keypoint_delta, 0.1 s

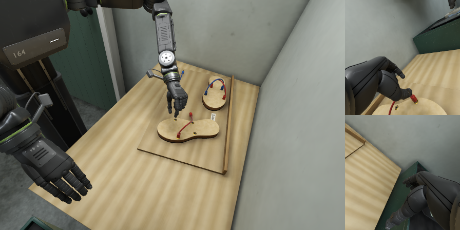R -198 392 160, 0 100 0, 86 0 -52, 81, tips 13 -10 103, 18 89 104, 3 90 105, -11 90 102, -24 88 86. L 37 484 450, -4 89 -45, -48 38 79, 16, tips 12 -19 104, 13 -60 105, 5 -36 62, -8 -34 56, -18 -33 50. Base. Camera 638, 5 74 67, 100 -7 0

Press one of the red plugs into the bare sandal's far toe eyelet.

R500500500 L540525496447483493455499505t499500500i500500500m500500500r500500499l500500500 B500500500
